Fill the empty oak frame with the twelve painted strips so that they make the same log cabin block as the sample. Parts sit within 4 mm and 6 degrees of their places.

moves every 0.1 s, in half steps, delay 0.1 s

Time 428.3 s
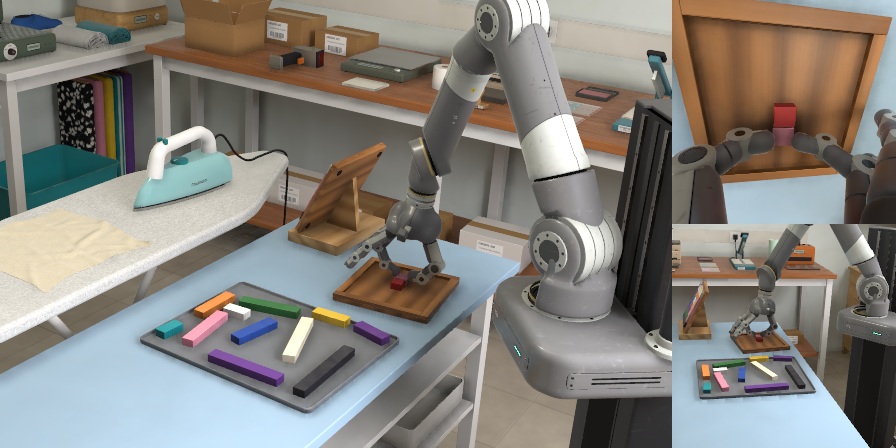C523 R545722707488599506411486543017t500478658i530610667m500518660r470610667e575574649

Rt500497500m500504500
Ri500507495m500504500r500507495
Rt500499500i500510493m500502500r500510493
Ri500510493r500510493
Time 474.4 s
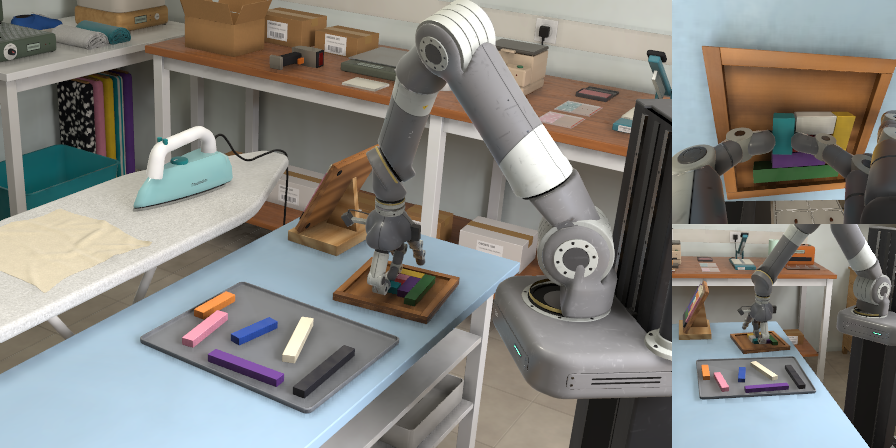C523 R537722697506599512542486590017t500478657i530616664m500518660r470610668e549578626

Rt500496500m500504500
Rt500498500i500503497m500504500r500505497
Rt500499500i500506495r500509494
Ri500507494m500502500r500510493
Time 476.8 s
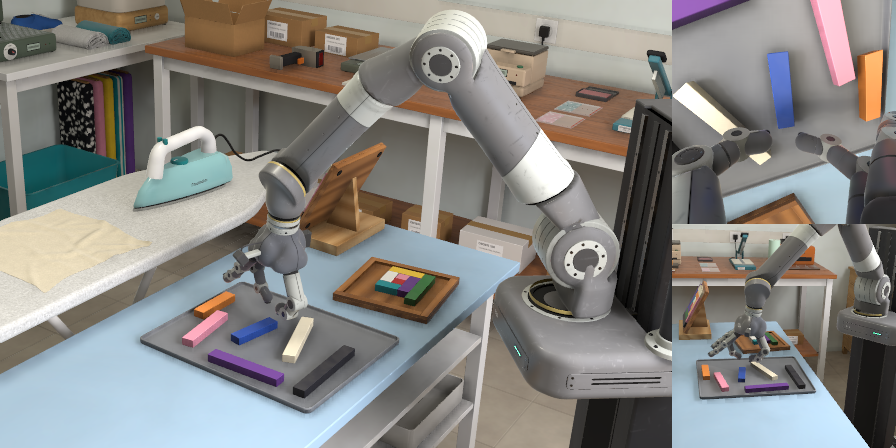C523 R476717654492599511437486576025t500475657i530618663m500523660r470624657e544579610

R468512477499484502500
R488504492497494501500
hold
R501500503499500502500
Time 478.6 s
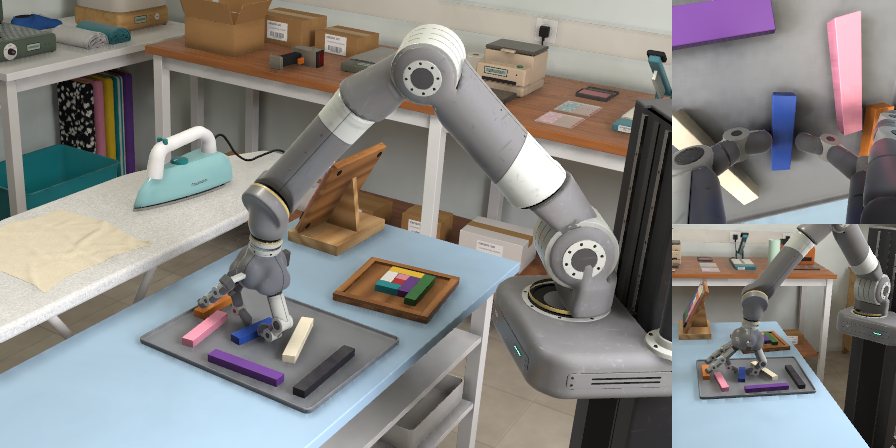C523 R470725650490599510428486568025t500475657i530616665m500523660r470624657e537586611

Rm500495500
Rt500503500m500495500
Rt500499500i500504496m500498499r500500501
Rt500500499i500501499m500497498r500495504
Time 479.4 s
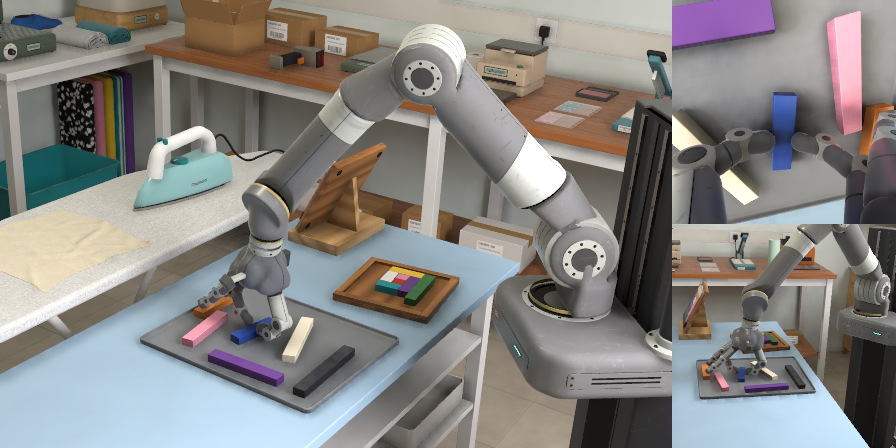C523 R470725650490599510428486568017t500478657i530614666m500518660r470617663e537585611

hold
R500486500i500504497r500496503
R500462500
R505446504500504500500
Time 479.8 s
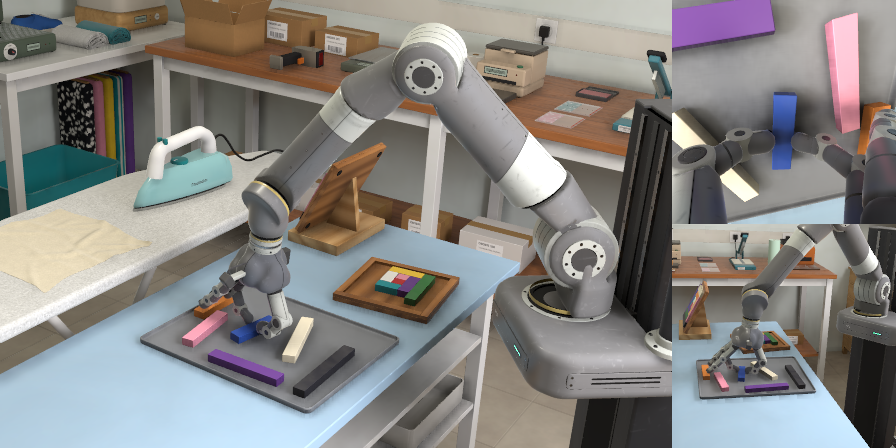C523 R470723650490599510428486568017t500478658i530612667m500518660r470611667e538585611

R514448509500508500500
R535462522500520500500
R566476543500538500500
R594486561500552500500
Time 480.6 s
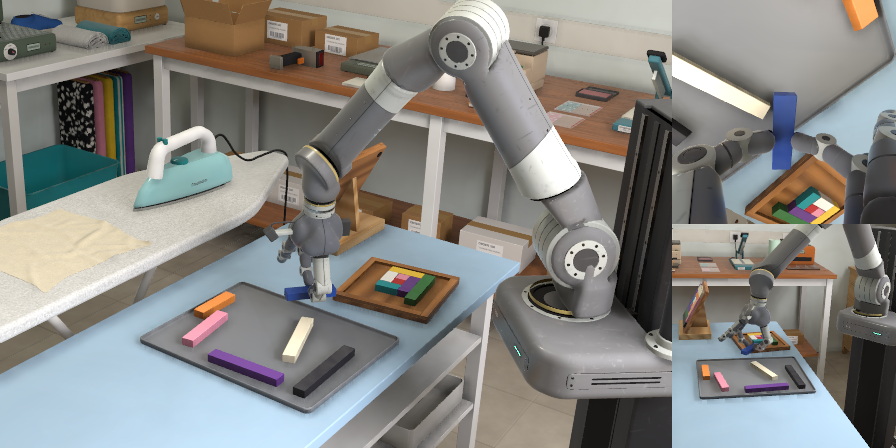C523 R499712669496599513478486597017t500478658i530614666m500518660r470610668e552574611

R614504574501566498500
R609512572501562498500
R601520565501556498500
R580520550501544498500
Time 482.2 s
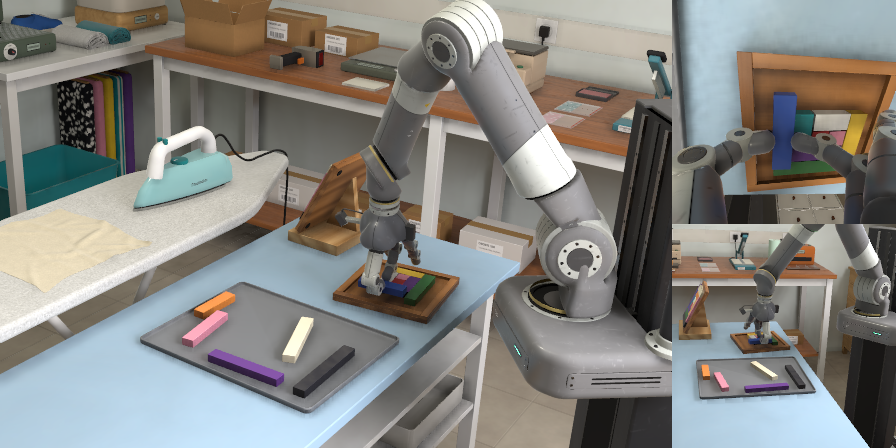C523 R533719691506599513542486589017t500478658i530614666m500518660r470610668e551576621

R504512501
R504508501
R502504501
hold
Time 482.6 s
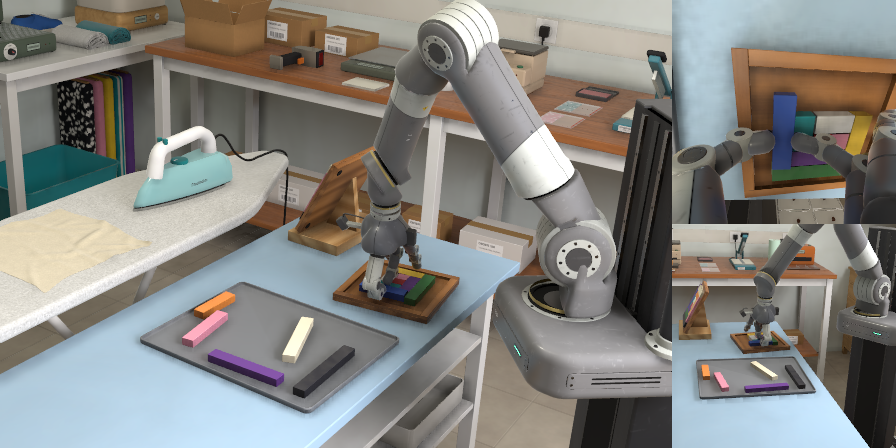C523 R534722691506599513543486589017t500478658i530614666m500518660r470610668e549577622

hold
Rm500498499
Rt500501500i500501499m500499500
Rt500499500i500501500m500501500
Rt500497500m500502500
Rt500496500i500501499m500504500
Rt500498500i500505496m500504500r500506496
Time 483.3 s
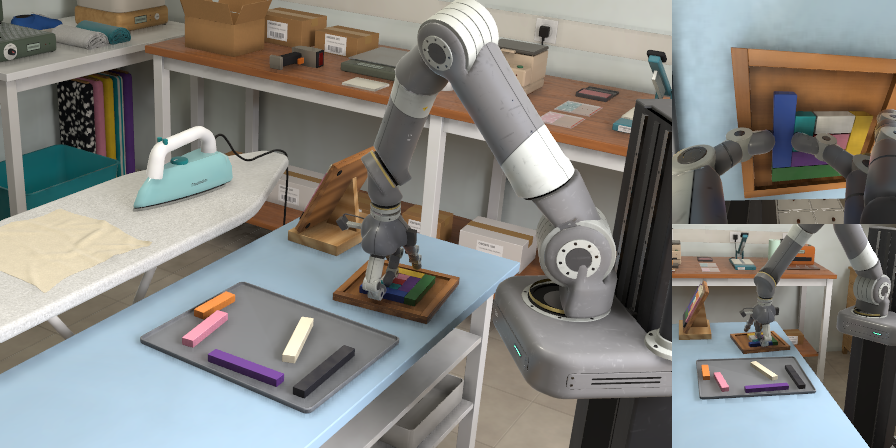C523 R534722691506599513542486589018t500477658i530613666m500519660r470610668e549577622

Rt500499500i500508494r500510493
Ri500508493r500511492
Ri500506495r500508493
Ri500504496
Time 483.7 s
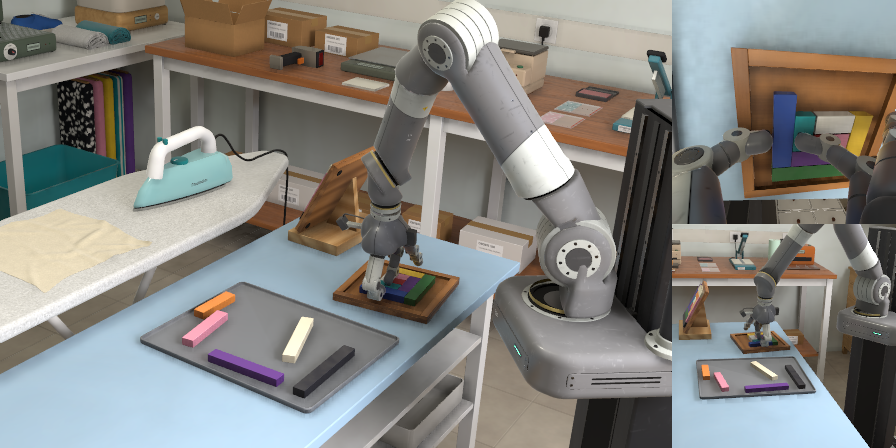C523 R534722691506599513542486589024t500475658i530620661m500523660r470619662e549577622

Rr500503497
R500498500
R500496500i500501499
R498484499
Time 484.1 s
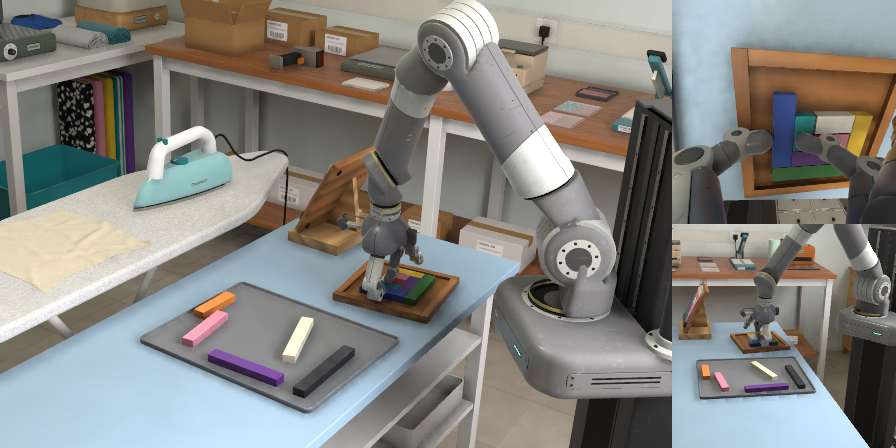C523 R534722691506599513542486589025t500475658i530624657m500523660r470620661e549577622

R494474498500502500500r500505496
R477472494498514499500
R454476491498528499500r500503497
R420484486501546498500
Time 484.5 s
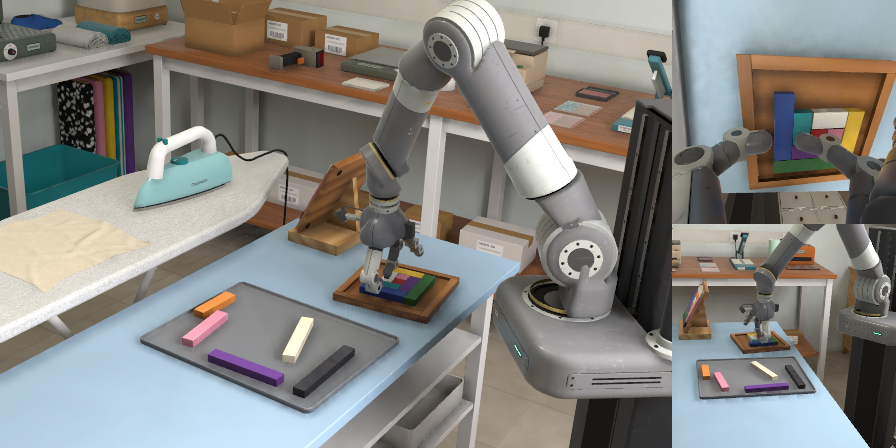C523 R532717691506599512547486587025t500475658i530624657m500523660r470624658e550576619

R395490480501560498500
R382496475500566500500
R379500477500568500500
R379500477500570500500
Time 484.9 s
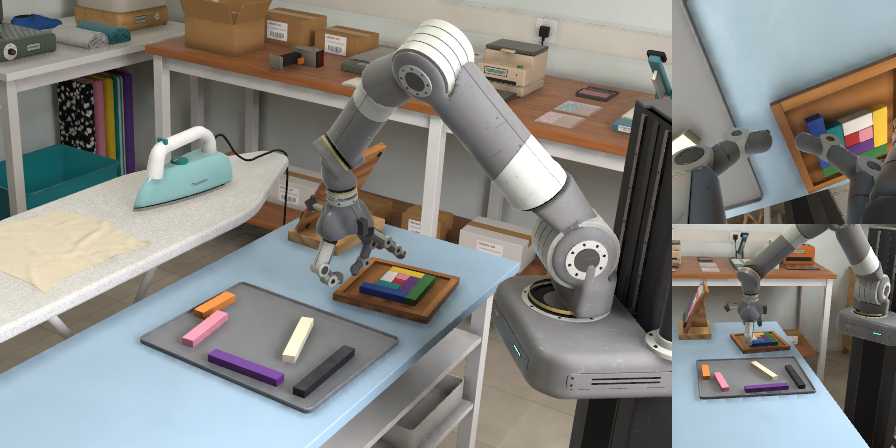C523 R511714687511599509578486561025t500475658i530624657m500523660r470625657e537586610

R379502477499570502500
R379502477499570502500
R379502477499568502500
R379504478499568502500
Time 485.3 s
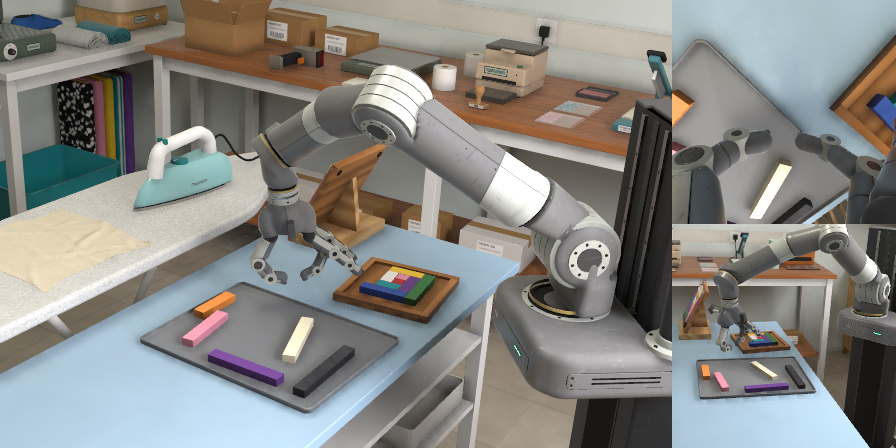C523 R484714681514599502598485511025t500475658i530624657m500523660r470625657e523603605

R382508480499568502500
R390516482499564502500
R403522482499556502500
R436518489501538504500
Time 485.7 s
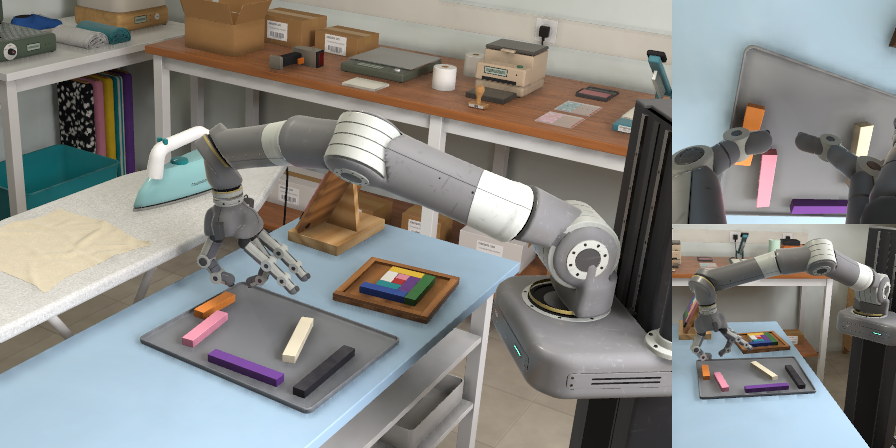C523 R458716675514599495591485461025t500475658i530624657m500523660r470625657e513622609

R467510497501520504500
R489502501499508504500
R497500503
hold
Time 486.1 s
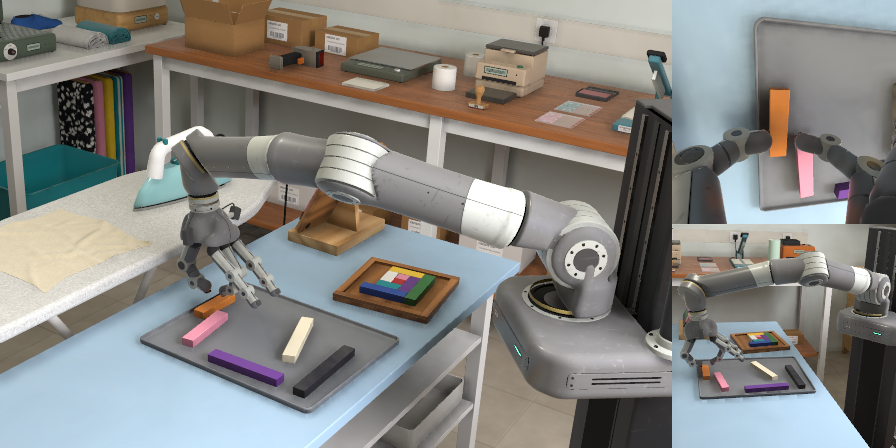C523 R449719673512599492581485444025t500475658i530624657m500523660r470625657e510629612

hold
hold
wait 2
R499498502
hold
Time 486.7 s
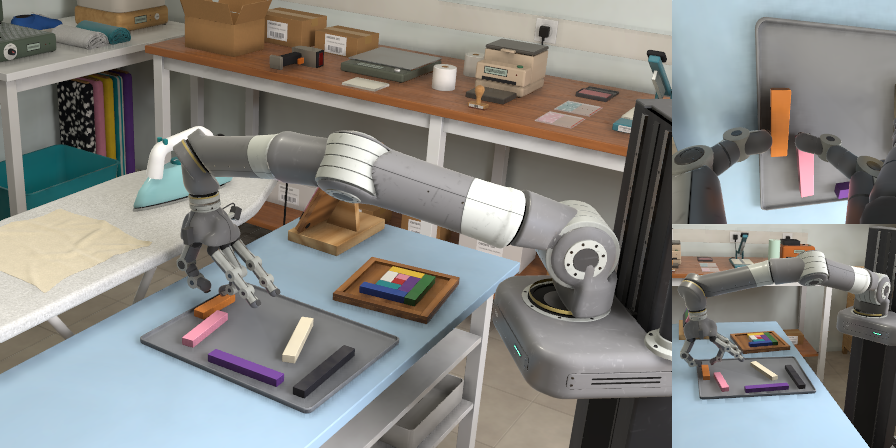C523 R449719674511599492582486444025t500475658i530624657m500523660r470625657e511629613

hold
hold
R502512501
R502522501502500501500
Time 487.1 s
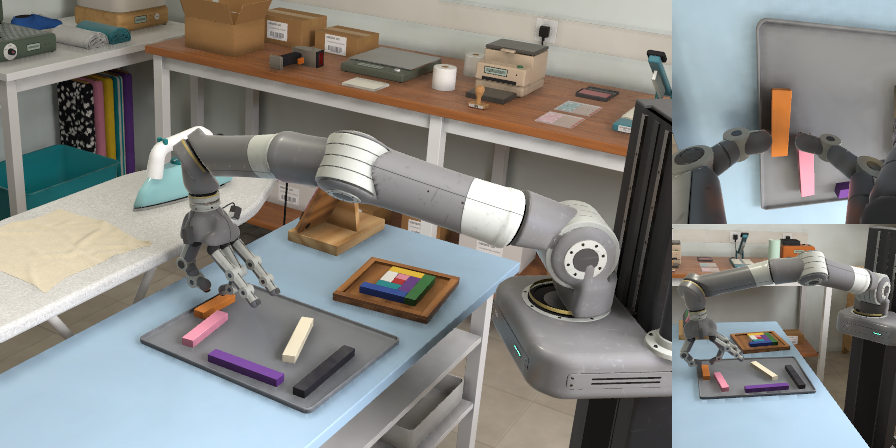C523 R449719674511599492582486444025t500475658i530624657m500523660r470625657e511629613

R503526499
R501522498
R500518500
R499512502
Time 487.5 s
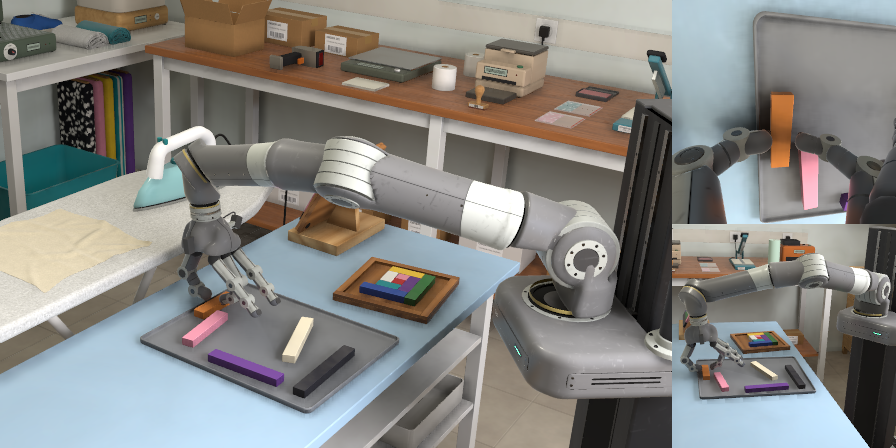C523 R449724674511599493582486444025t500475658i530624657m500523660r470625657e510631612

R500504500
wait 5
R501500498
hold
hold
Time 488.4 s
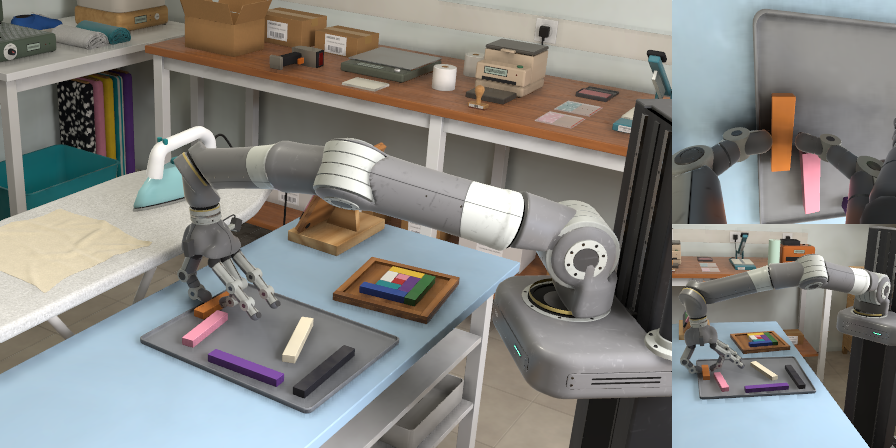C523 R449725674511599493582487444025t500475658i530624657m500523660r470625657e510632612

hold
Rt500505500m500495500
hold
Rm500495500
Rt500500501m500499500
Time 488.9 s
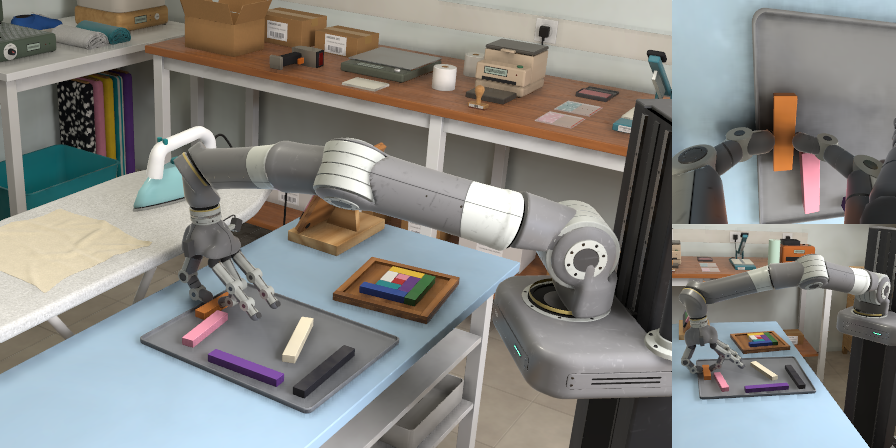C523 R449725674511599493582487444018t500478658i530624657m500519661r470625657e510632612

Rt500500499i500498502m500497498r500498502
Ri500495505r500493506
Rt500501499i500493506m500496498r500493506
Ri500492506m500497499r500493506
Ri500496503r500494505
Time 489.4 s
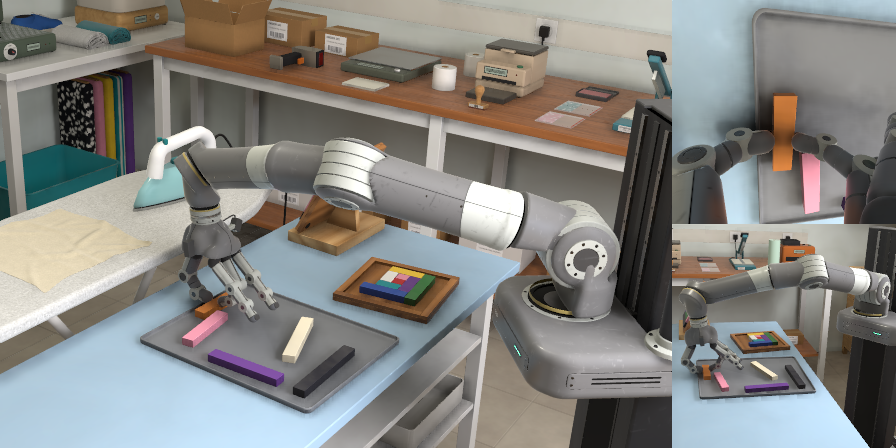C523 R449725674511599493582487444018t500478657i530619662m500518660r470619662e510632612

Ri500495504
Ri500495503r500498501
R500486500
R500460500
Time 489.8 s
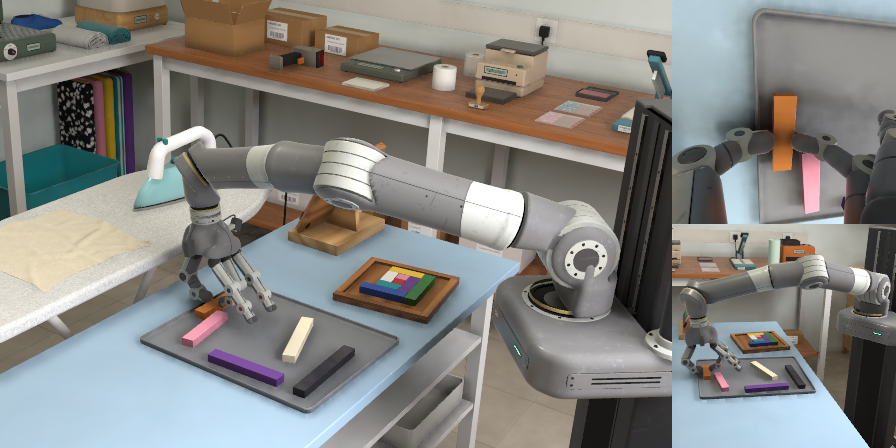C523 R449725674511599493582487444018t500478658i530613666m500518660r470614666e510632612

R505446504498498499500t500502499i500499501r500497502
R515450507
R539462517500498500500
R574474531500496500500
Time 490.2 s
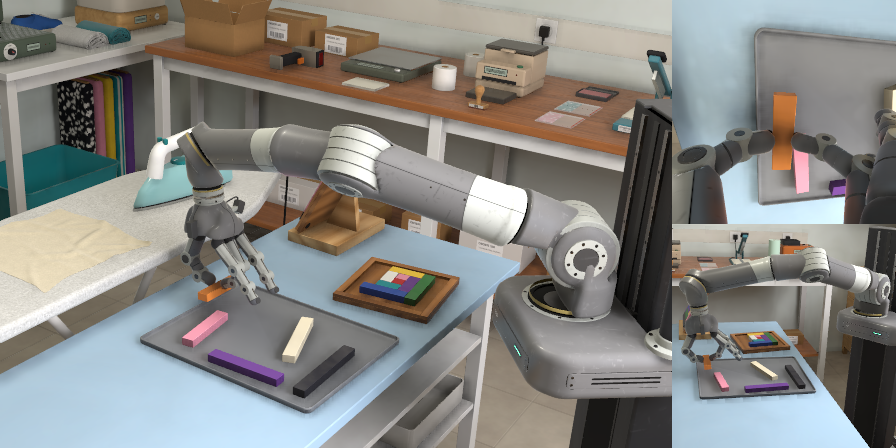C523 R451715675511599492582486445017t500478658i530611668m500518660r470612667e511626612

R603484545501494498500
R617494554501494498500e519456494
R623498554501494498500
R626500553499494497500
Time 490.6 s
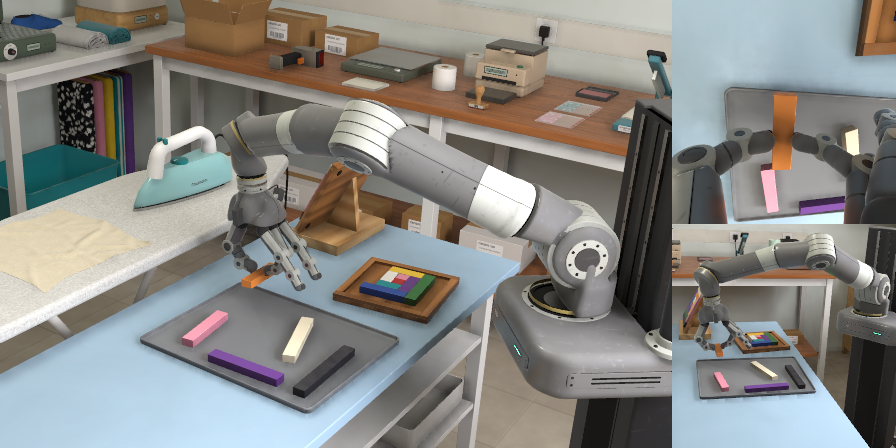C523 R474712685511599493585487448017t500478658i530610668m500518660r470611668e516615610

R627500555499494497500
R626500557501494498500
R626500557501494498500
R626504557501494498500
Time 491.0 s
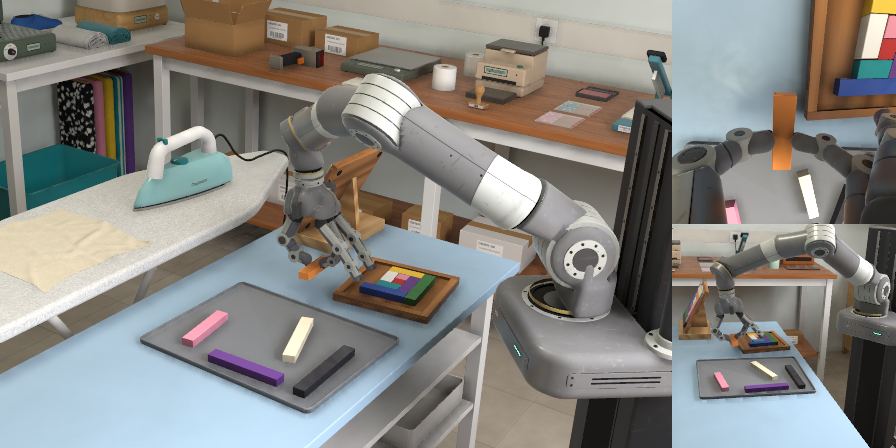C523 R502712697512599493587487453017t500478658i530610668m500518660r470611668e521606614

R621510553501494498500
R611518548501494498500
R587520537501496498500
R551514523
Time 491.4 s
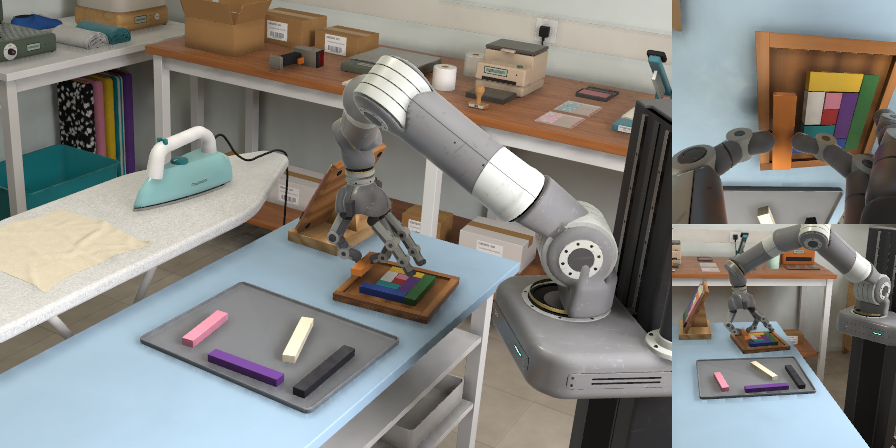C523 R527715708512599494589486457017t500478658i530610668m500518660r470611668e525601624

R522506510
R508502503
hold
hold
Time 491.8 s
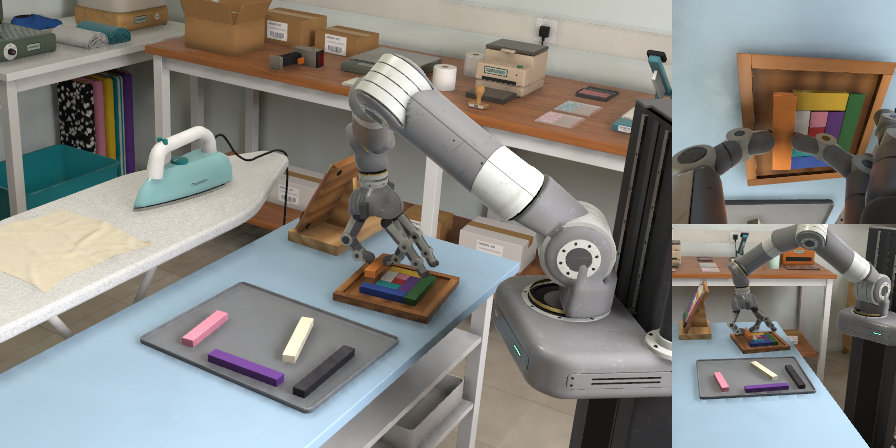C523 R532716710512599494589486457017t500478658i530610668m500518660r470611668e526601627

hold
R498506499
R496510499
R496512499502498501500
R500514500
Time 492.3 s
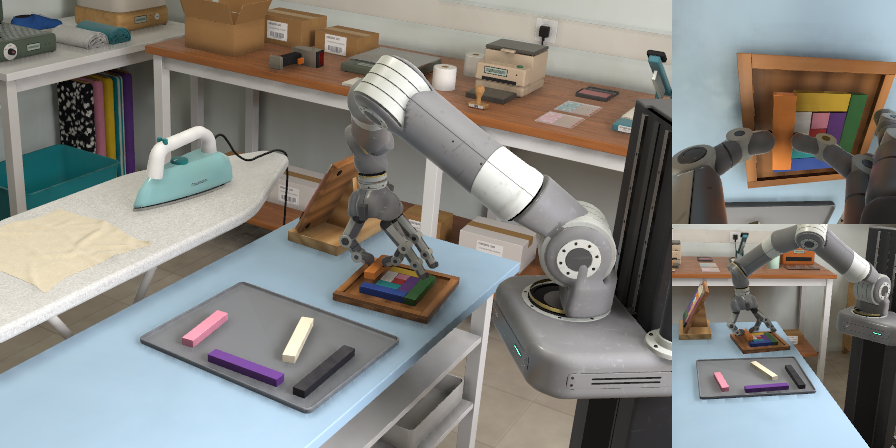C523 R532718710513599494589486457017t500478658i530610668m500518660r470611668e526602628

R501516498500500500500
R501514498
R501512496
R503508497
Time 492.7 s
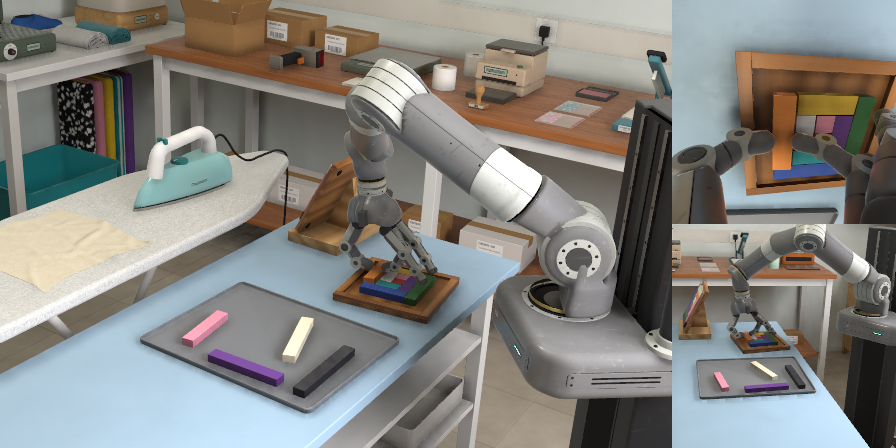C523 R532721710513599494589486458017t500478658i530610668m500518660r470611668e525604628

R501504498
hold
hold
hold
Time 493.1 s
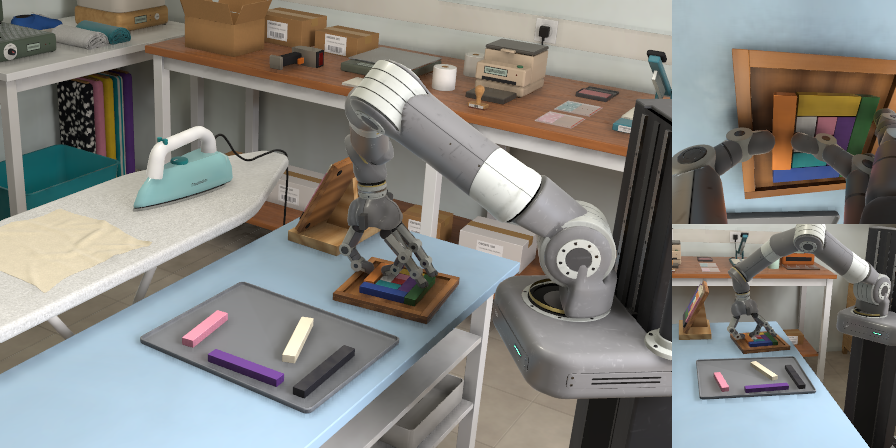C523 R532722710513599495589486458017t500478658i530610668m500518660r470611668e524604628

hold
Rt500501500m500499500
Rt500499500m500501500
Rt500497500m500502500
Rt500496500m500504500
Rt500498500i500506496m500504500r500506496
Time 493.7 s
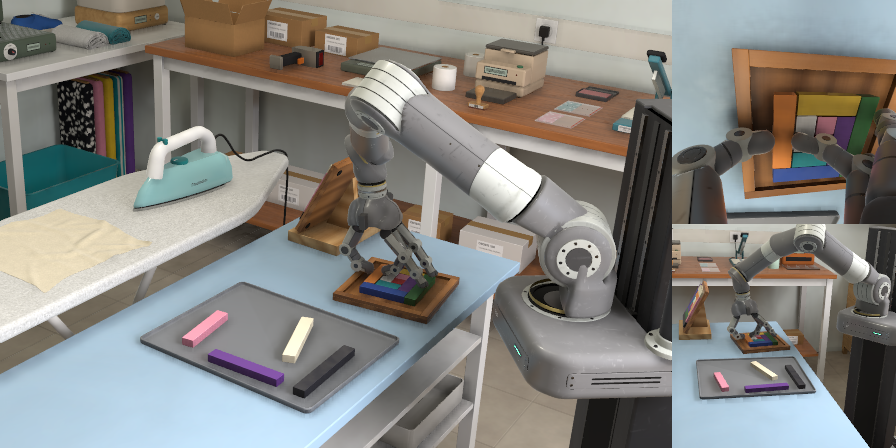C523 R532722710513599495589486458019t500477658i530610668m500519660r470611668e524604628

Ri500510493r500509493
Ri500511492r500510492
Ri500508493r500508494
Ri500505496r500505496
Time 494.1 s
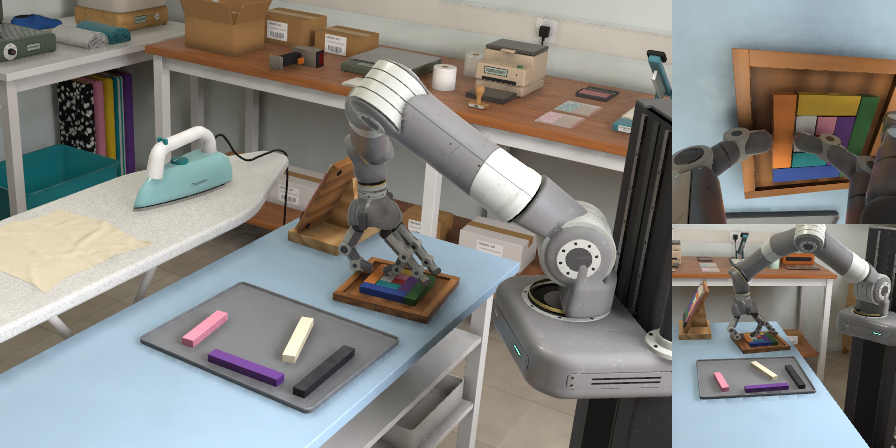C523 R532722710513599495589486458024t500475658i530619662m500522660r470619662e524604628

Ri500503497r500503497
R500498500i500505496
R500496500r500501499
R501484498i500503497
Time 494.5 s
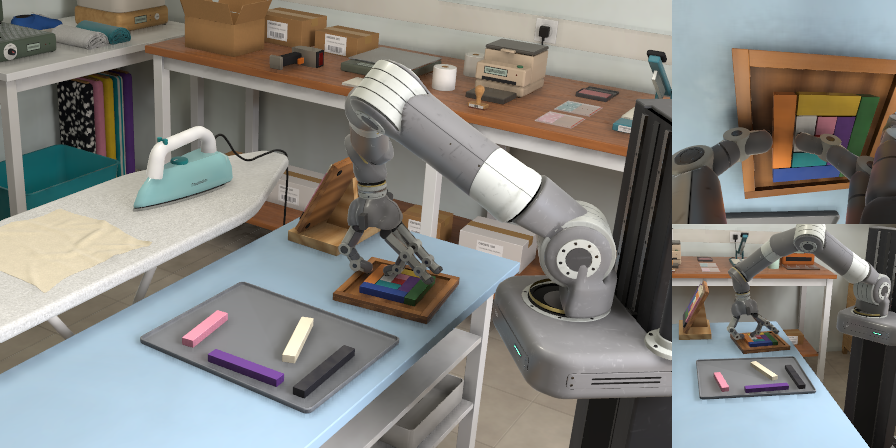C523 R532722710513599495589486458025t500475658i530622660m500523660r470624658e524604628

R497472495
R486470478498498499500
R474476458498496499500
R457482427500492500500
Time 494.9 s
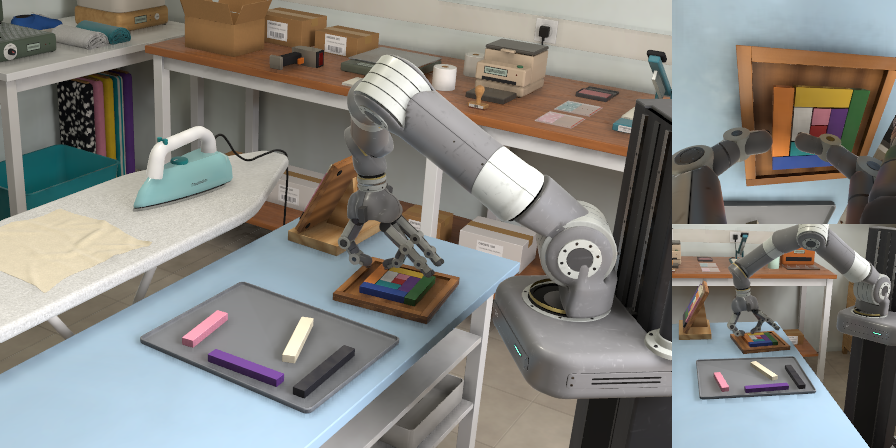C523 R531717708513599494590486458025t500475658i530625657m500523660r470625657e526601625

R442488403500490500500
R433494391500490500500
R432500389501490498500
R434500389498488499500
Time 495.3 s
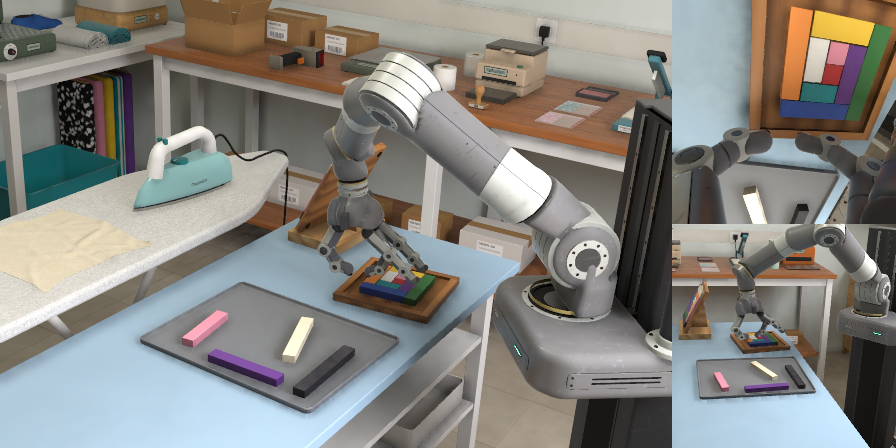C523 R519714688513599495592487464025t500475658i530625657m500523660r470625657e527596607

R432500389498488499500
R432504389498490499500
R432508389498490499500
R437514397498490499500
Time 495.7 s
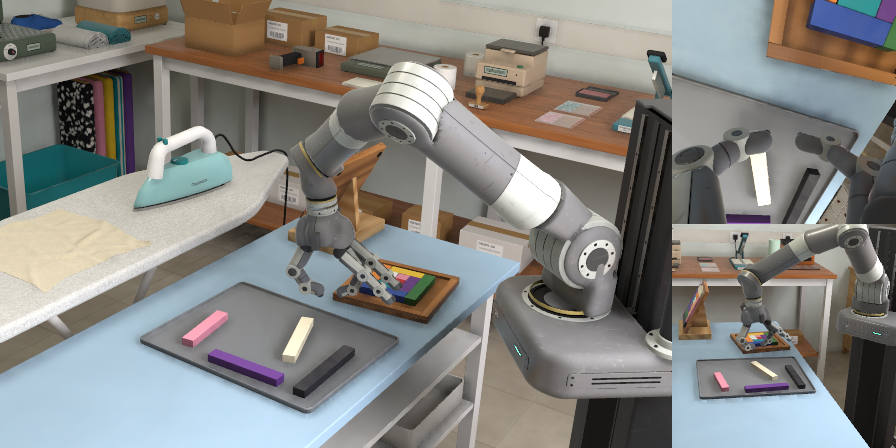C523 R504714664514599497595486472025t500475658i530625657m500523660r470625657e530596588

R446520410499490502500
R463518439499492502500
R481510468
R493504489
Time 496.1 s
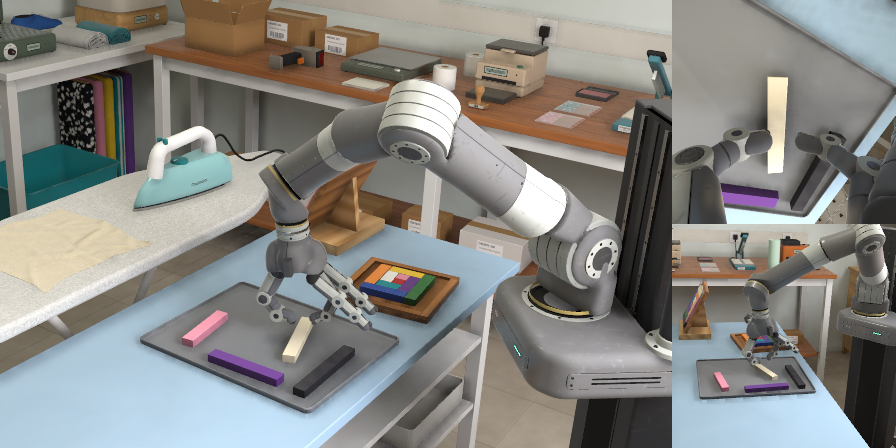C523 R493718644514599498597486479025t500475658i530625657m500523660r470625657e532599577

hold
hold
hold
hold
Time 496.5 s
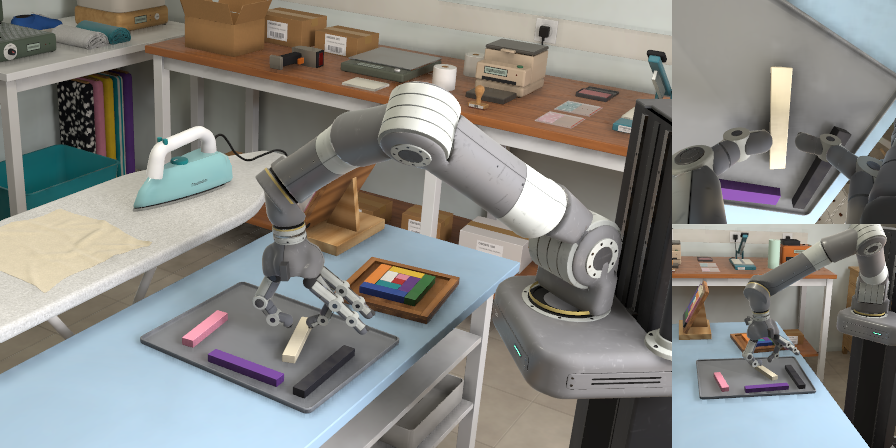C523 R492719643514599497597486479025t500475658i530625657m500523660r470625657e532599576

R499512502
R499522502
R499526502
R500522500
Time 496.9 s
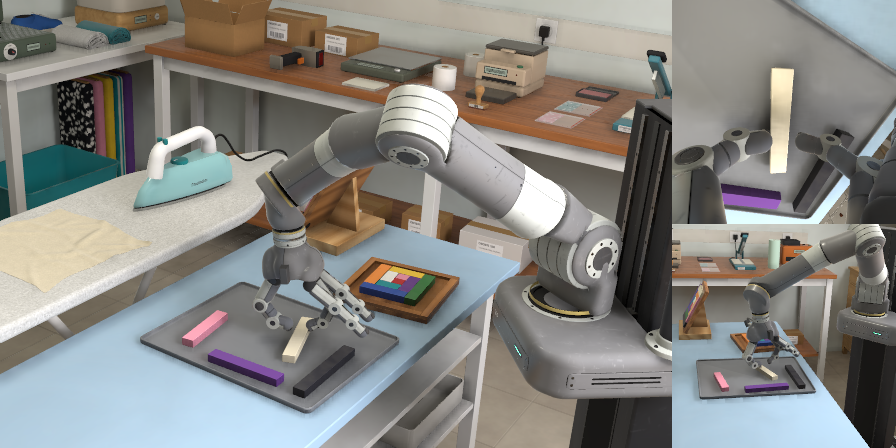C523 R492721643514599497597486479025t500475658i530625657m500523660r470625657e531600576

R500516500
R500512500
hold
hold
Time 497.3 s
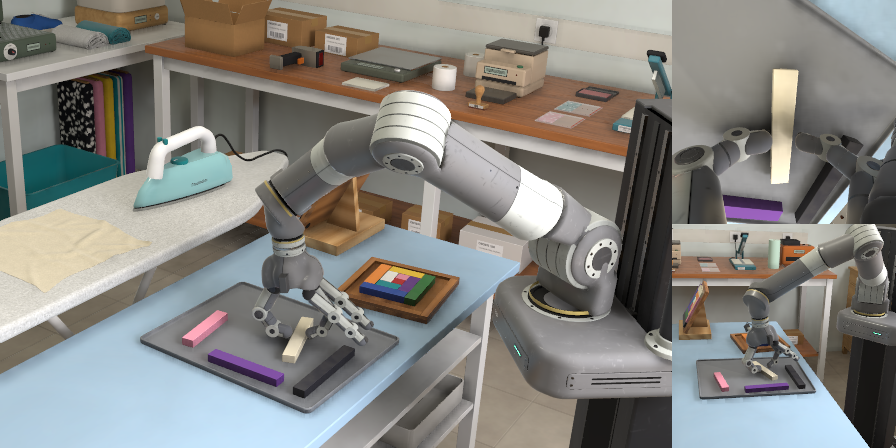C523 R492725643514599497597486479025t500475658i530625657m500523660r470625657e529603577

hold
Rt500505500m500495500
hold
Rm500495500
Rt500500501m500499500
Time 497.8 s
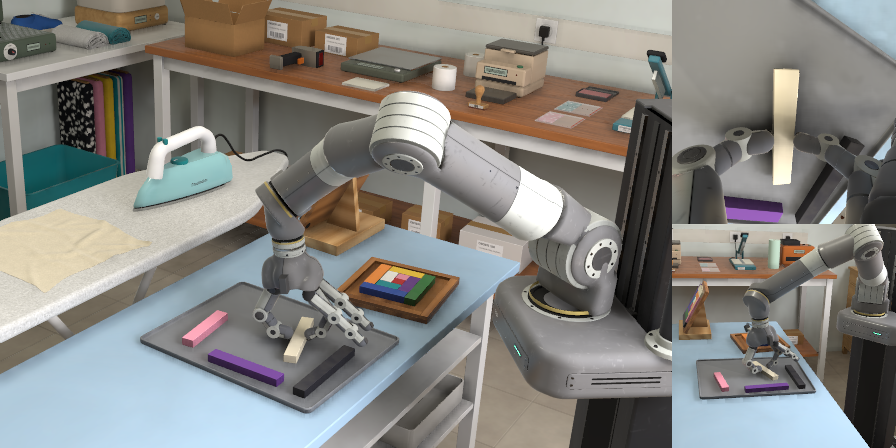C523 R492725643513599497597486479019t500478658i530625657m500520660r470625657e529603577

Rt500500499i500498502m500497498r500498502
Ri500493506r500493506
Rt500501499i500493506m500496498r500493506
Ri500493506m500497499r500493506
Ri500494505r500494504
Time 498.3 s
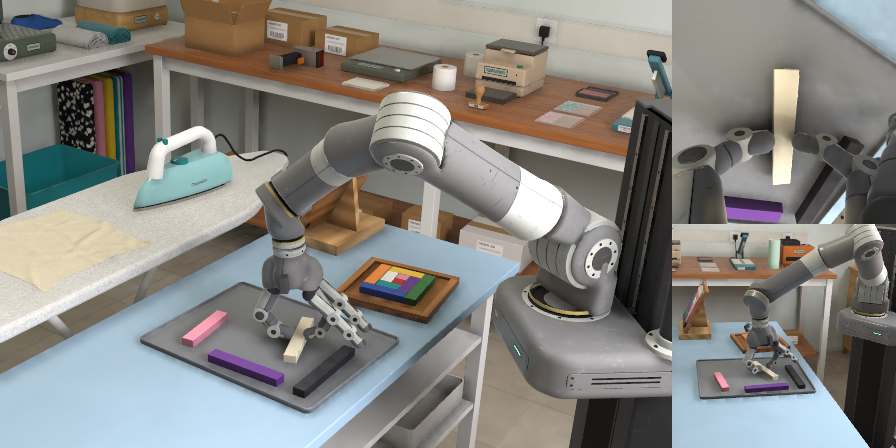C523 R492725643513599497597486479018t500478657i530620661m500519660r470620661e529603577

hold
Ri500499501
R499486502r500497502
R499460502
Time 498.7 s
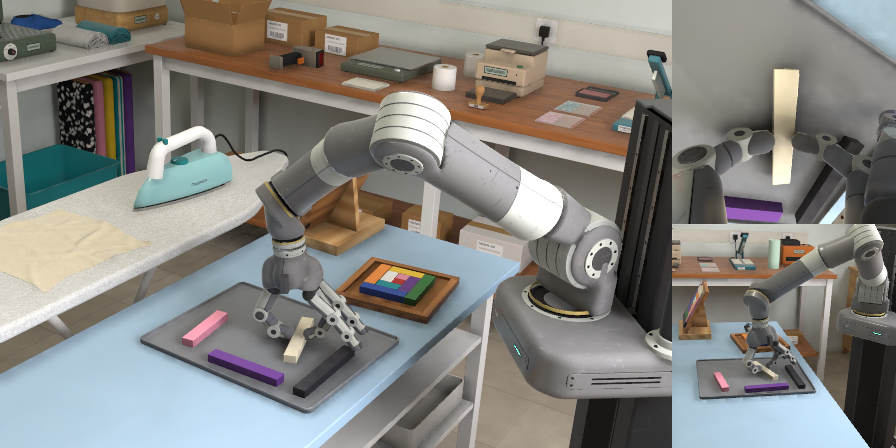C523 R492725643513599497597486479018t500478658i530615666m500518660r470613666e529603577

R503446505t500502499i500501499
R507448511
R516462533499504497500
R530476563499506497500
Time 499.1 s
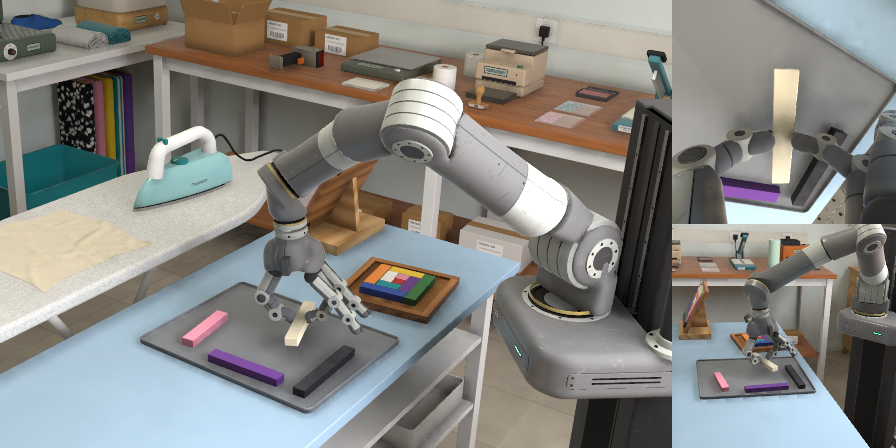C523 R492715644513599497597487479017t500478658i530614666m500518660r470611667e533597577

R541486585500508500500
R549494599500510500500
R552498604500510500500
R551500606500510500500
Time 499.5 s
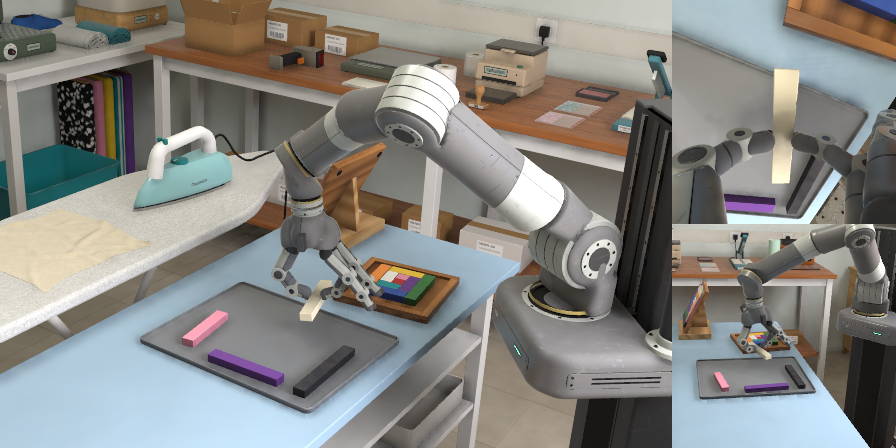C523 R501712662514599496595486473017t500478658i530613667m500518660r470611667e531595588

R552500604500510500500
R554500604500510500500
R553502606502510501500
R551506606502510501500
